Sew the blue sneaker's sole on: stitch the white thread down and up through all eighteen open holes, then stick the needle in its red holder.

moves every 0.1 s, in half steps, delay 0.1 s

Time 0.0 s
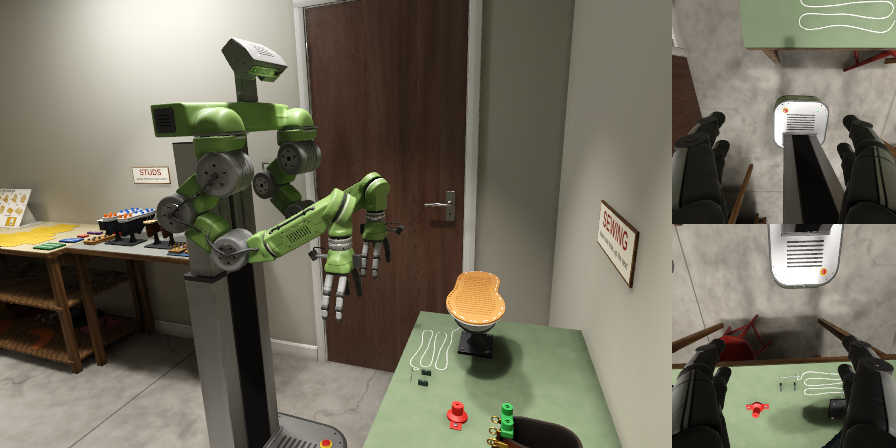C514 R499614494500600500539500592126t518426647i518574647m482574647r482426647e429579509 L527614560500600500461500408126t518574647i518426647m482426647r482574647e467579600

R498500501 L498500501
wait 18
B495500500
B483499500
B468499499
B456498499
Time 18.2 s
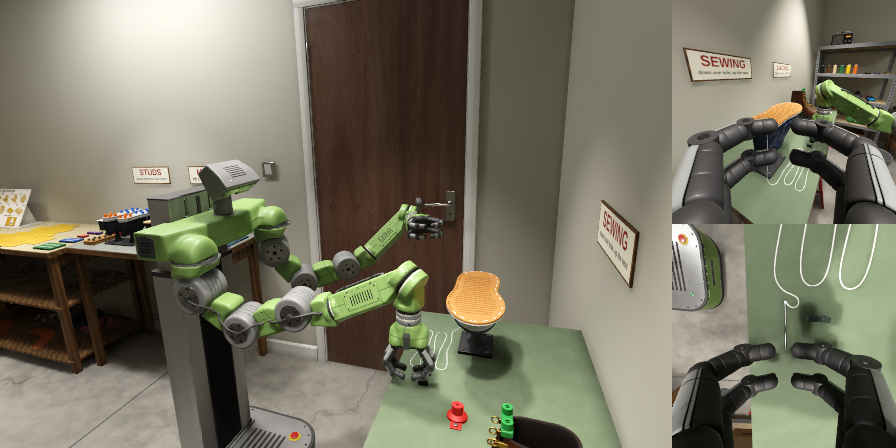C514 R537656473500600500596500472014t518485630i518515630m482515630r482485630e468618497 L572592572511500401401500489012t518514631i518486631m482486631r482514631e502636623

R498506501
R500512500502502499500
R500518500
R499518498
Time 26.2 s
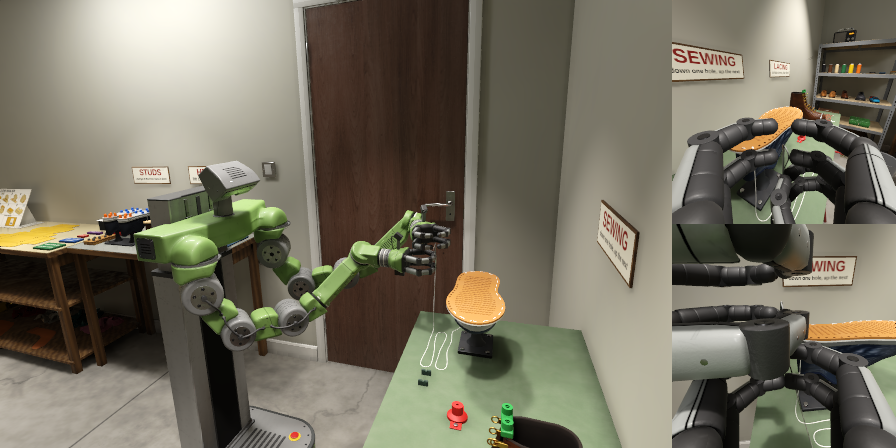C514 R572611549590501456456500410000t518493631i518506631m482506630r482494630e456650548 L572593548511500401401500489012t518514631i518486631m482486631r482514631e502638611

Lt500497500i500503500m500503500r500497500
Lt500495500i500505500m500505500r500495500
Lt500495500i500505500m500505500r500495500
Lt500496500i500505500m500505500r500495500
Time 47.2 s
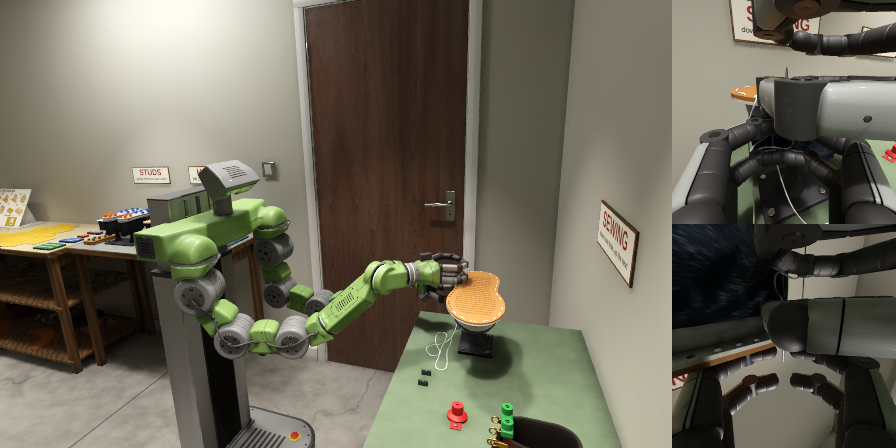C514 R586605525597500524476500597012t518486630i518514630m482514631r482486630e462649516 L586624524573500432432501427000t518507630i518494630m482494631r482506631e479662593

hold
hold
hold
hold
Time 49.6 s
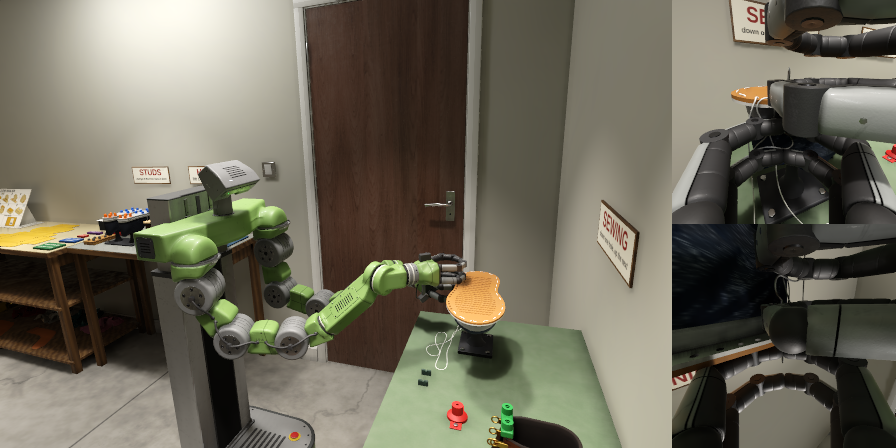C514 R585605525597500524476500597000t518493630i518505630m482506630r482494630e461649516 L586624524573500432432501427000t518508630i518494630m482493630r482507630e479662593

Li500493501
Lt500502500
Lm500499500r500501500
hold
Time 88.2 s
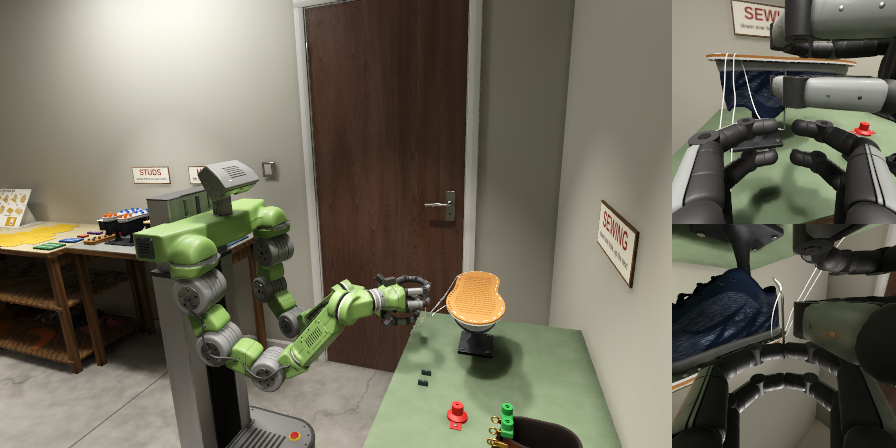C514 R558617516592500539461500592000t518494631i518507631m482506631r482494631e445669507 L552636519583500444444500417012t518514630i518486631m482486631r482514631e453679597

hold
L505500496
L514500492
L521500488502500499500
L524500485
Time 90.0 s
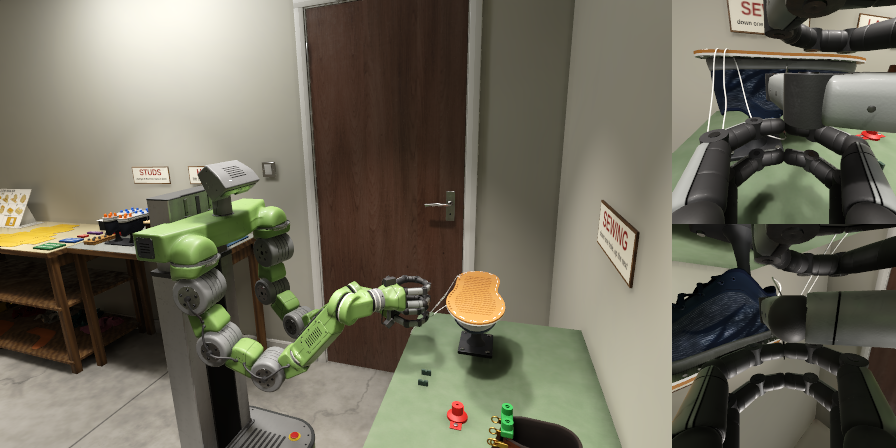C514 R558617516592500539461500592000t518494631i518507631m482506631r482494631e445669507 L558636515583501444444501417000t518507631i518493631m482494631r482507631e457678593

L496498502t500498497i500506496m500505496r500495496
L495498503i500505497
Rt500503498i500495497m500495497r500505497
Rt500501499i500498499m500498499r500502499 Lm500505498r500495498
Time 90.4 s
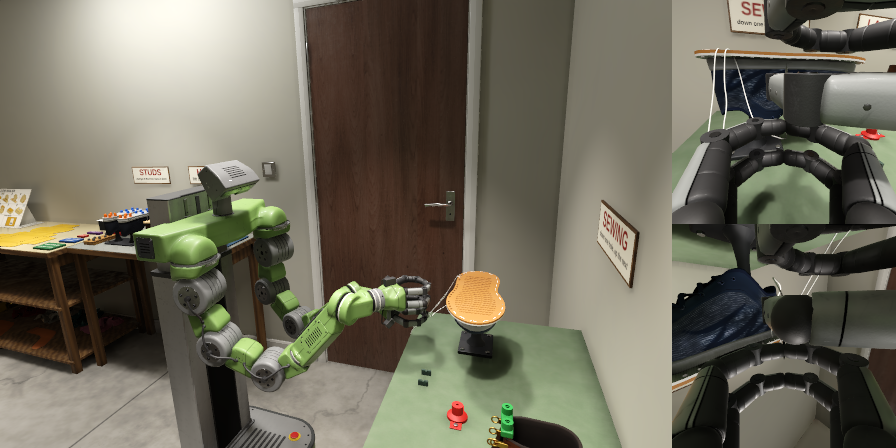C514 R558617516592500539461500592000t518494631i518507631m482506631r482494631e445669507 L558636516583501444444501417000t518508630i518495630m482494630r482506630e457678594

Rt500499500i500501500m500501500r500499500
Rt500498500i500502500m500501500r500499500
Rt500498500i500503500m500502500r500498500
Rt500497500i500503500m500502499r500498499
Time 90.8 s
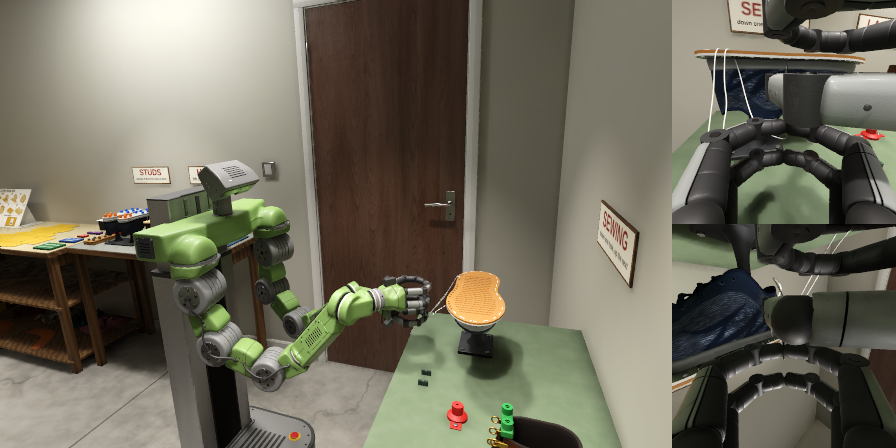C514 R558617516592500539461500592000t518492631i518509631m482508631r482492631e445669507 L558636516583501444444501417000t518508630i518495630m482494630r482506630e457678594

Rt500494500i500505500m500506499r500494499
Rt500494500i500505500m500506500r500494500
Rm500505500
Rm500502500r500498500
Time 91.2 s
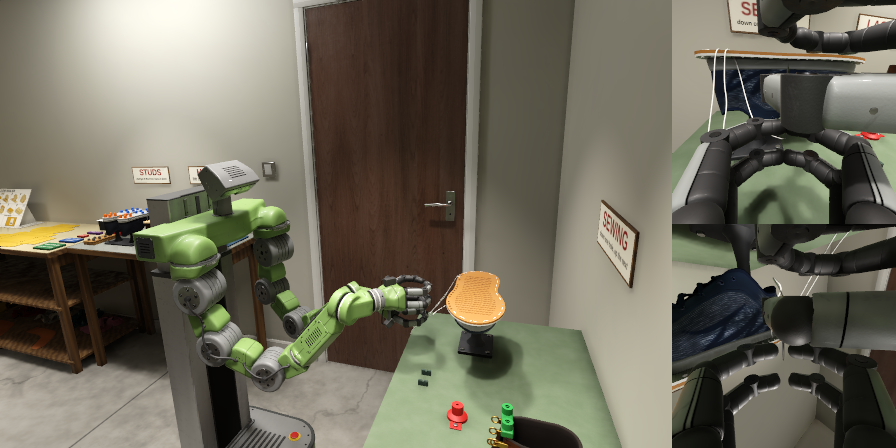C514 R558617516592500539461500592012t518486631i518514631m482514631r482486631e445669507 L558636516583501444444501417000t518508630i518495630m482494630r482506630e457678594

hold
R492496497
R489492494 L504498500
R498476490 L522498494
R517458488 L541498488
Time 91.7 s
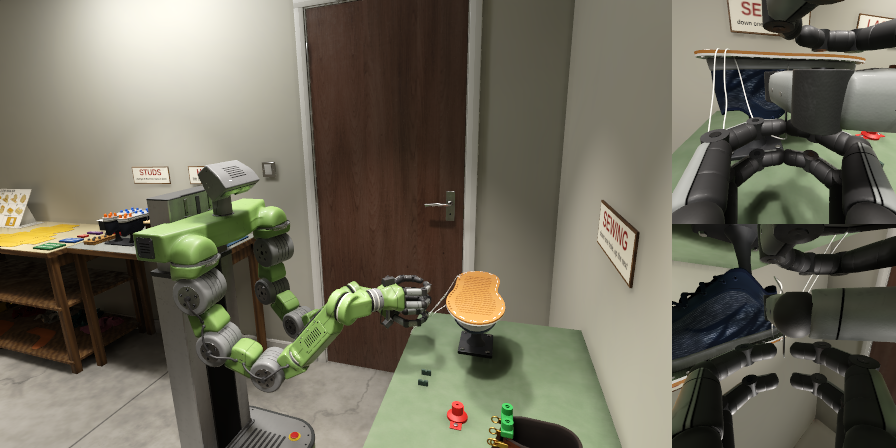C514 R556616515592500539461500592012t518486631i518514631m482514631r482486631e446668507 L559636516583501444444501417000t518508630i518495630m482494630r482506630e459677593

R545446493 L561496483498500501500
R569446501 L575494486
R577462513 L572496500
R573484519 L561496518
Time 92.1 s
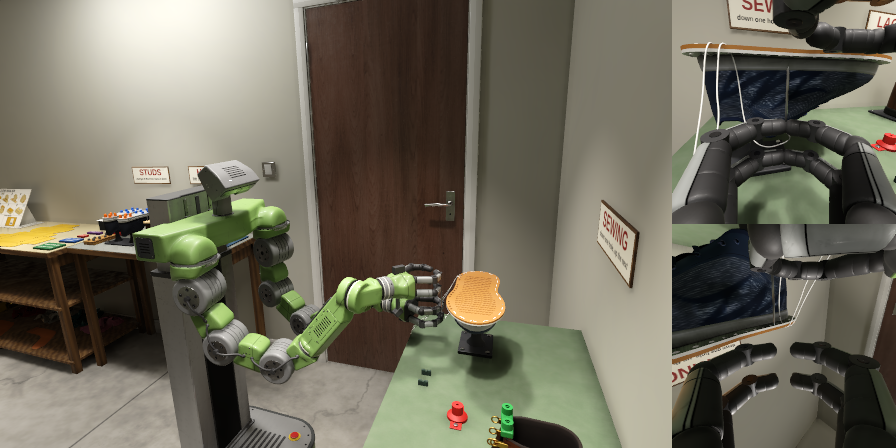C514 R568605514592500540460500592012t518486631i518514631m482514631r482486631e457656505 L573636512583501444444500417000t518508630i518495630m482494630r482506630e468673588

R563496522 L543496527
R549502521 L526496528
R533504514 L512498521
R518504510 L505498511
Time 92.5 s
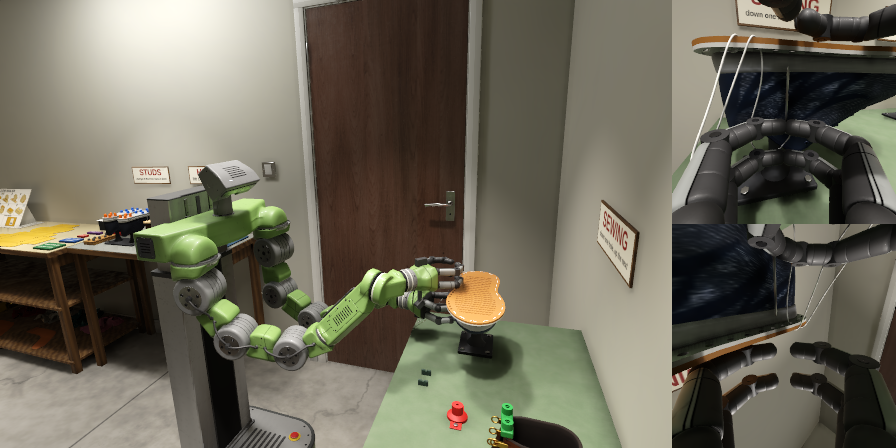C514 R581605519592500539461500592012t518486631i518514631m482514631r482486631e463651507 L582636518583501444444500417000t518508630i518495630m482494630r482506630e472672589

R506500504
hold
hold
hold
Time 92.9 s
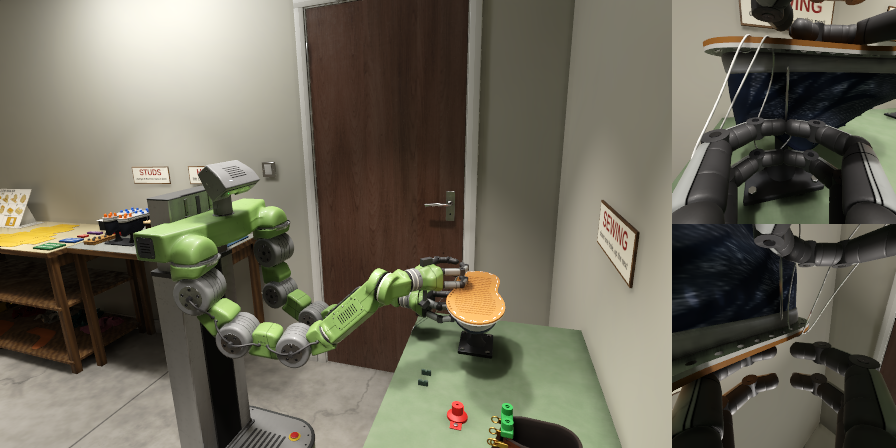C514 R583605519592500539461500592012t518486631i518514631m482514631r482486631e464651507 L582636518583501444444500417000t518508630i518495630m482494630r482506630e472671589

hold
hold
L496498500
hold
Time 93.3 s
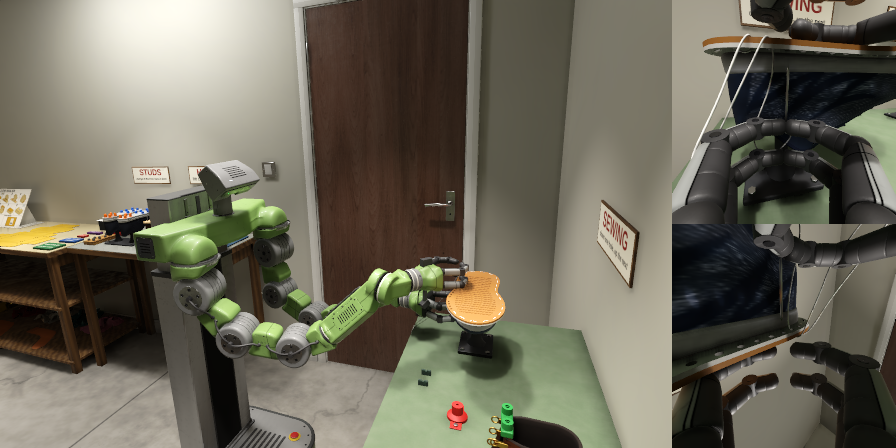C514 R583605519592500539461500592012t518486631i518514631m482514631r482486631e464651507 L582636518583501444444500417000t518508630i518495630m482494630r482506630e472672589

hold
hold
hold
hold
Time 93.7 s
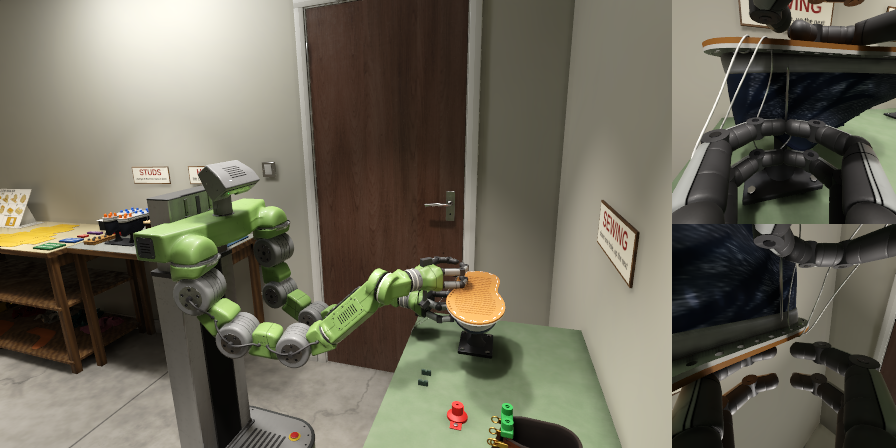C514 R583605519592500539461500592012t518486631i518514631m482514631r482486631e464651507 L582636518583501444444500417000t518508630i518495630m482494630r482506630e472672589

hold
hold
hold
hold
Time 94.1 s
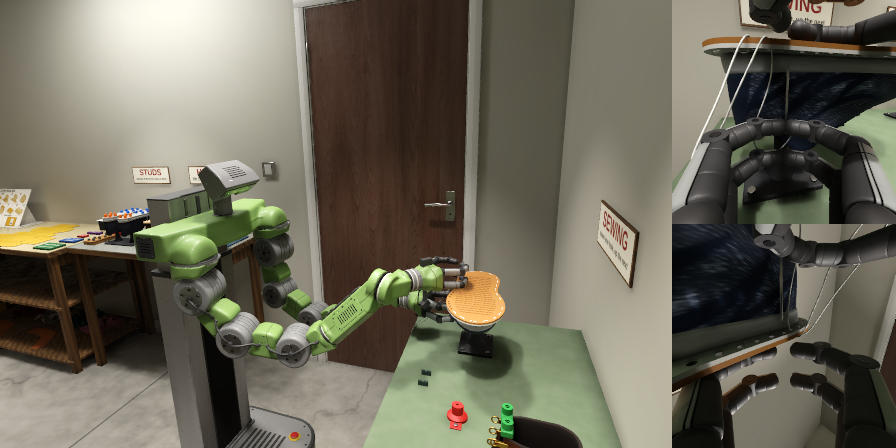C514 R583605519592500539461500592012t518486631i518514631m482514631r482486631e464651507 L582636518583501444444500417000t518508630i518495630m482494630r482506630e472672589

hold
hold
hold
hold
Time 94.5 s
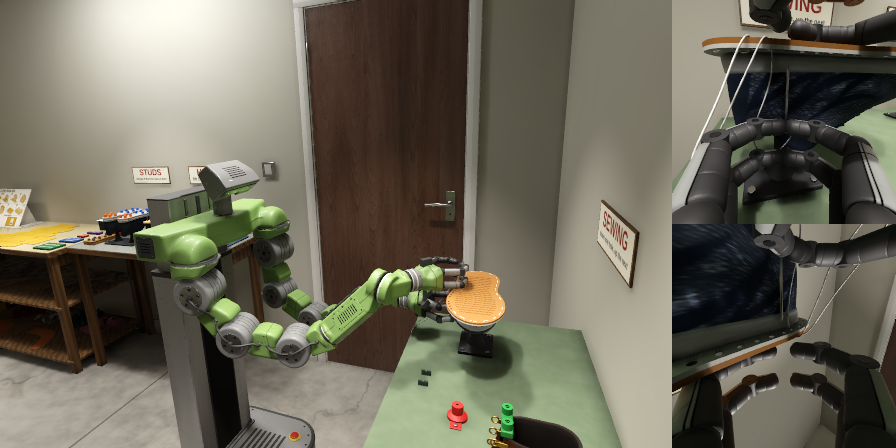C514 R583605519592500539461500592012t518486631i518514631m482514631r482486631e464651507 L582636518583501444444500417000t518508630i518495630m482494630r482506630e472672589

hold
hold
L500496500
L500492500
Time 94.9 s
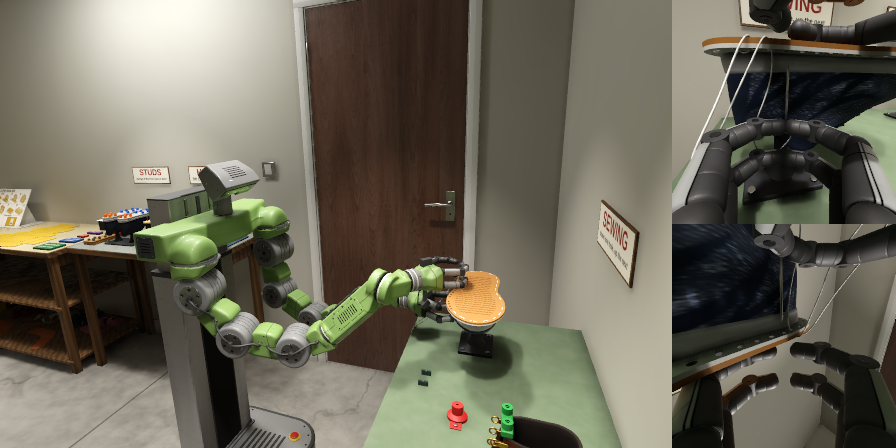C514 R583605519592500539461500592012t518486631i518514631m482514631r482486631e464651507 L582636518583501444444500417000t518508630i518495630m482494630r482506630e472671589

L500486500498500501500
L500480500
L499474503
L499470503
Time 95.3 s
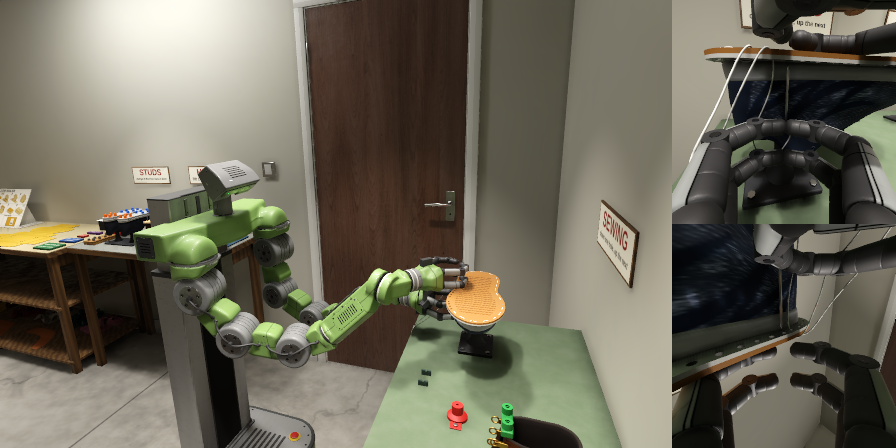C514 R583605519592500539461500592012t518486631i518514631m482514631r482486631e464651507 L582632518583500444444499417000t518508630i518495630m482494630r482506630e473670589

L498464501
L497464499
L497470499
L498480501
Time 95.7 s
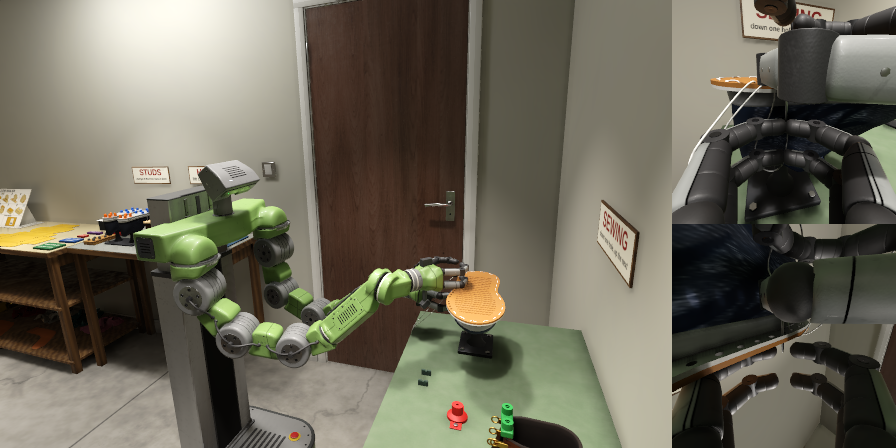C514 R583605519592500539461500592012t518486631i518514631m482514631r482486631e464651507 L582626518583500444444499417000t518508630i518495630m482494630r482506630e475667587

L498488501
hold
hold
hold
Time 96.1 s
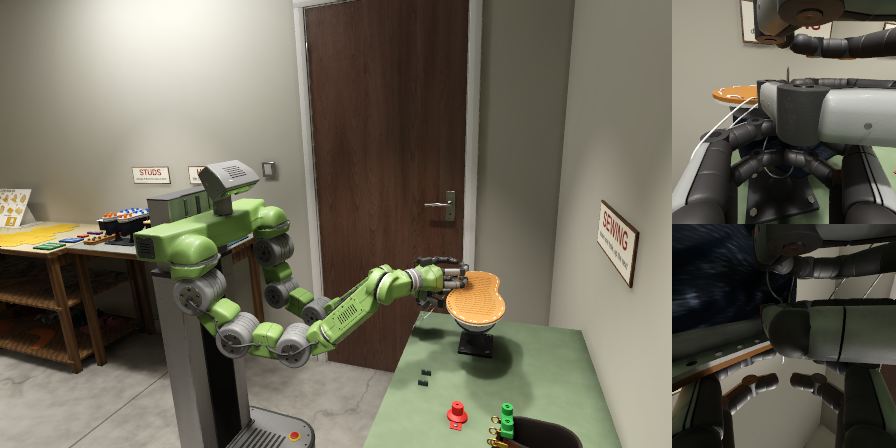C514 R583605519592500539461500592012t518486631i518514631m482514631r482486631e464651507 L582624518583500444444499417000t518508630i518495630m482494630r482506630e476666587

hold
hold
hold
hold
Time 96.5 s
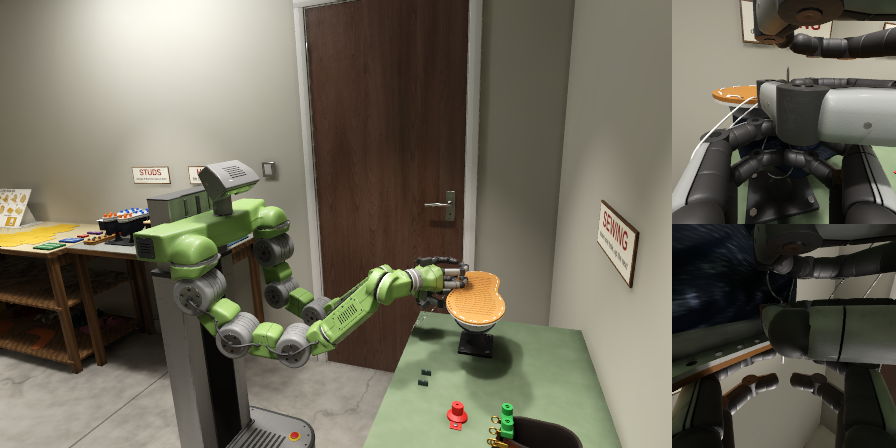C514 R583605519592500539461500592012t518486631i518514631m482514631r482486631e464651507 L582624518583500444444499417000t518508630i518495630m482494630r482506630e476666587

hold
Rt500506500i500494500m500495500r500505500
hold
Rt500505500i500494500m500495500r500505500
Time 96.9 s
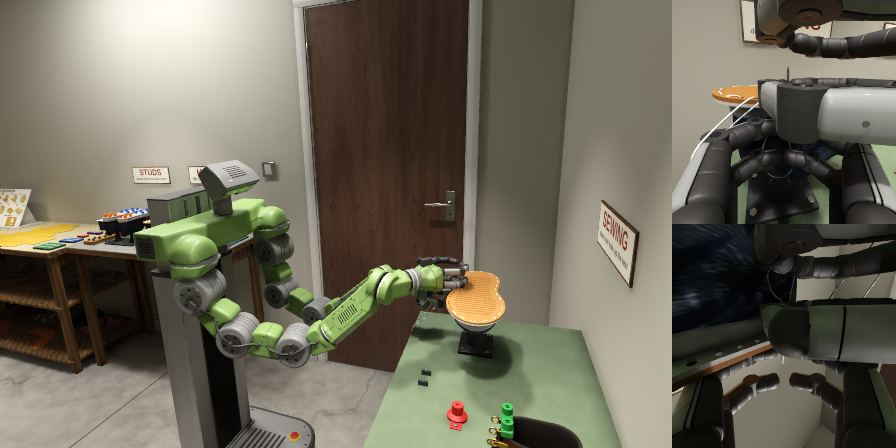C514 R583605519592500539461500592002t518491631i518509631m482510631r482490631e464651507 L582624518583500444444499417000t518508630i518495630m482494630r482506630e476666587

Rt500504500i500494500m500495500r500505500
Rt500504500m500495500r500505500
Rt500499499i500498498m500499499r500501499
Rt500501498i500496496m500497497r500503497
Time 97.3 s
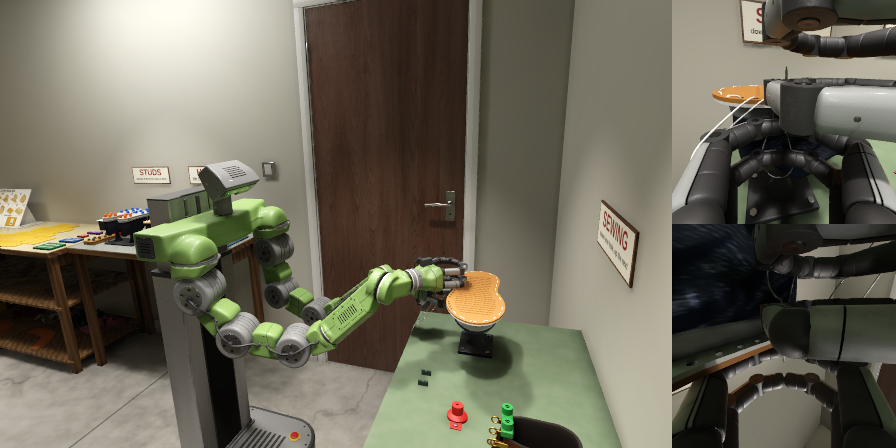C514 R582605519592500539461500592000t518493631i518507632m482507631r482493631e464651507 L582624518583500444444499417000t518508630i518495630m482494630r482506630e476666587

Rt500502497i500495496m500496496r500504496
Rt500504498m500495497r500505497
R496498500
R495498498i500496499
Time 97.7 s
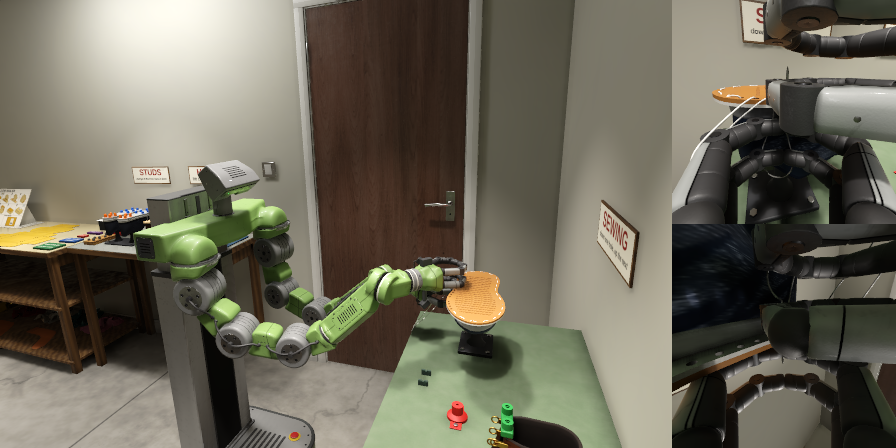C514 R582605519592500539461500592000t518493630i518505630m482506629r482494629e464651507 L582624518583500444444499417000t518508630i518495630m482494630r482506630e476666587

R495498498t500502499
R496498500i500495498 Lt500498499i500503498m500504498r500496498
Lt500501500i500498499m500499499r500501499
Lt500505501i500493500m500494500r500506500
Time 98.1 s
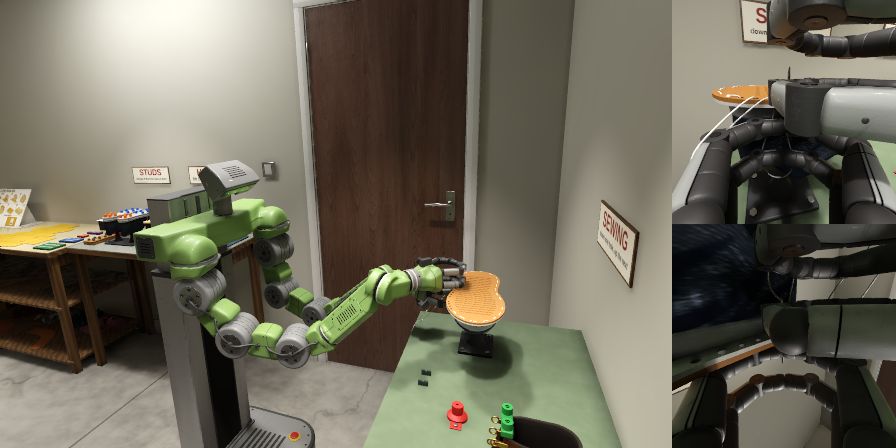C514 R582605519592500539461500592000t518493630i518505631m482506629r482494629e463651507 L582624518583500444444499417000t518508630i518495630m482494630r482507630e476666587

Lt500506501i500491501m500492500r500507500
Lt500505501
hold
hold
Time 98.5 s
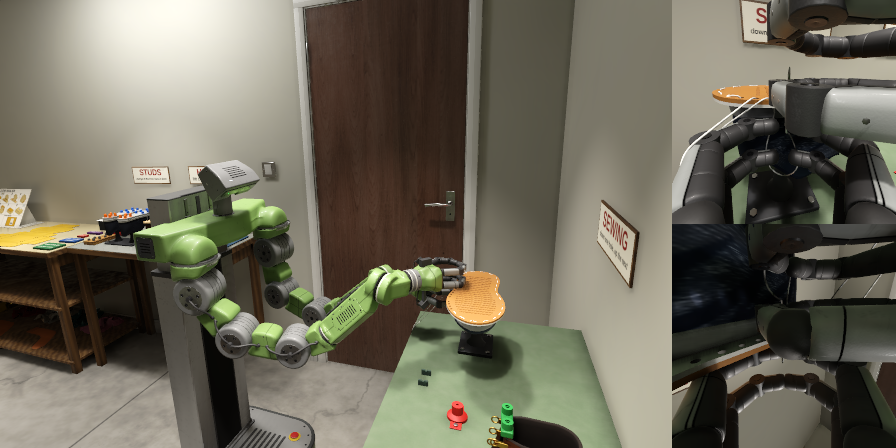C514 R582605519592500539461500592000t518493630i518505631m482506629r482494629e463651507 L582624518583500444444499417011t518514631i518486631m482486630r482513630e476666587

hold
R498496501 L495498503t500505500i500495500m500495500r500505500
R498494501 L486498508
R498486501 L475498522
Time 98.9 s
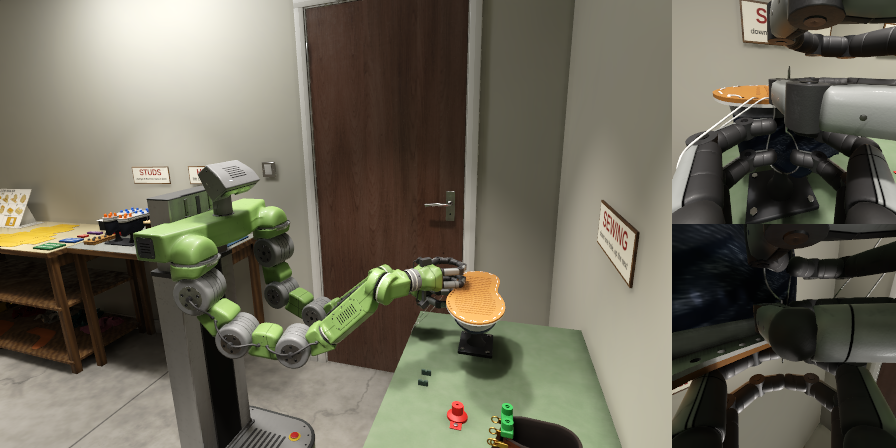C514 R582605519592500539461500592000t518493630i518505631m482506629r482494629e464651507 L581624519583500444444499417020t518518631i518482631m482482630r482517630e475667588

R496472500 L465498538r500502500
R496460500500502500500 L456498558
R496452500502504499500 L454498576
R485450491511512504500 L457498579
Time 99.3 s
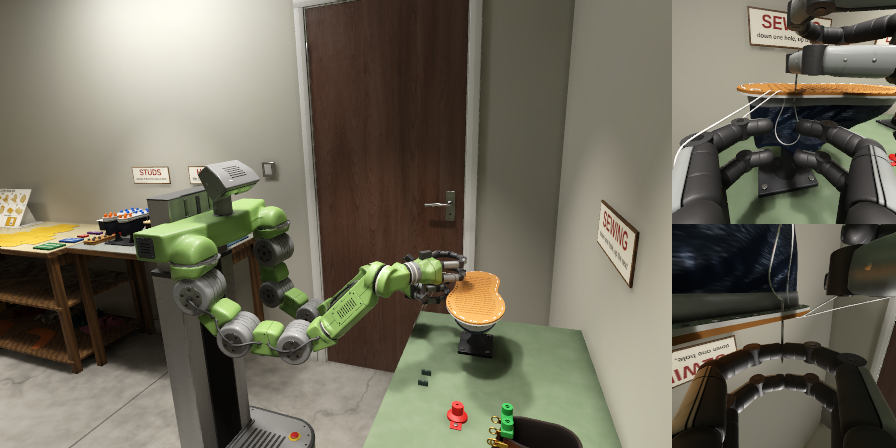C514 R582597519593500538462499593000t518493630i518505631m482506629r482494629e465646507 L573624530583500444444499417022t518519631i518481631m482481630r482519630e468671595

R467460476526526508500 L464498569
R446476459544546510500 L474498549
R428488443561564509500 L486498526
R416492431573574502500 L493498510
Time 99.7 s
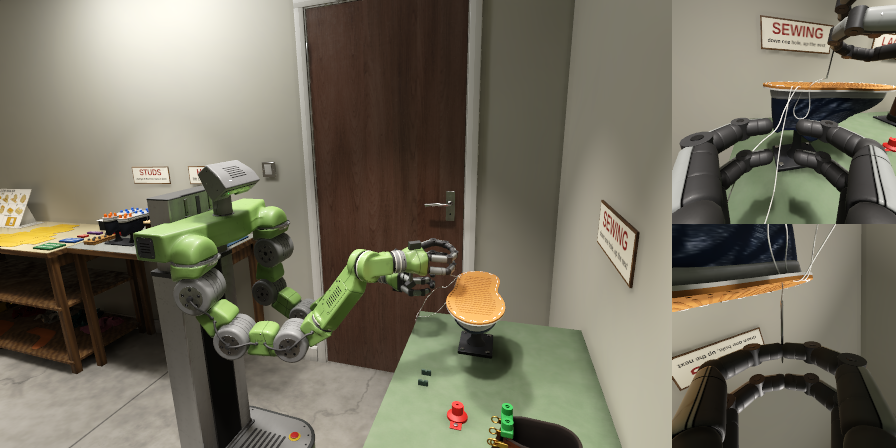C514 R572592509600500507493469595000t518493630i518505631m482506629r482494629e459650512 L567624541583500444444499417022t518519631i518481631m482481630r482519630e462674600

R412492428579578490500
R412494428577578480500
R415494429571576472500
R419490434557570470500
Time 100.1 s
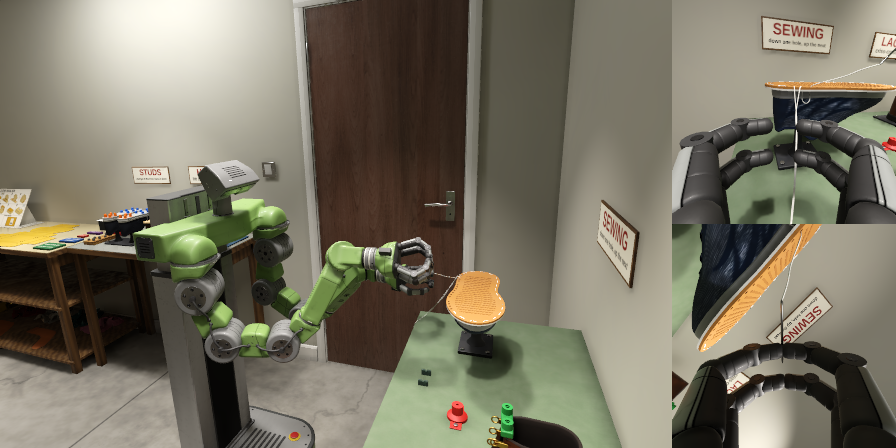C514 R553591492589499453529422556000t518493630i518505631m482506629r482494629e454654521 L567624542583500444444499417022t518519631i518481631m482481630r482519630e462674600

R425484442538556474500
R428478449525540482500
R433472454511528491500
R429464451505520496500
